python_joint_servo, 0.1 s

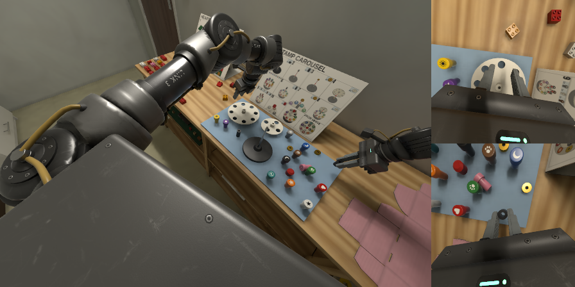R joints 94 37 -108 83 -59 21 -134, 587 -241 86, -2 37 -93, 100 7 0, 19. L joints 99 2 -138 44 -70 19 22, 709 278 110, 14 35 -93, 92 -38 0, 36. Torso joints 673. Camera 110 38 597, 47 30 -83, 54 -84 0
right.servo_j([1.645, 0.644, -1.893, 1.441, -1.030, 0.371, -2.345])
right.gripper.move(0.019)
left.servo_j([1.727, 0.032, -2.406, 0.767, -1.220, 0.337, 0.377])
left.gripper.move(0.036)
torso.move(0.673)

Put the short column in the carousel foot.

right.servo_j([1.667, 0.623, -1.810, 1.592, -1.049, 0.267, -2.064])
right.gripper.move(0.014)
left.servo_j([1.728, 0.032, -2.405, 0.768, -1.220, 0.337, 0.378])
